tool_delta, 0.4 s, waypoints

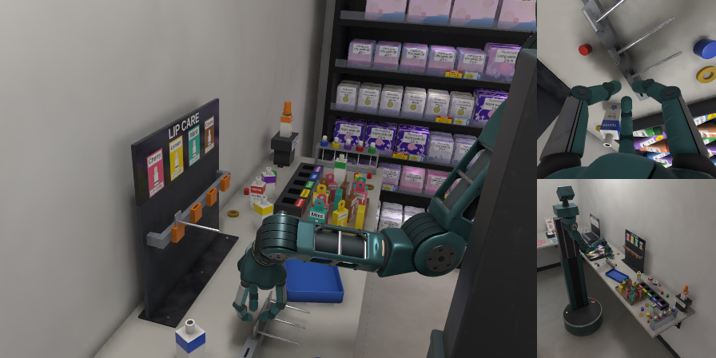R 3 615 707, -9 100 3, 22 5 -97, 19, tips 0 -18 153, 16 9 152, -16 9 152. Base. Camera 708, 2 41 91, 100 -5 0

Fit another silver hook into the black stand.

R502502529499500500501i500500500m500500500 B500500500
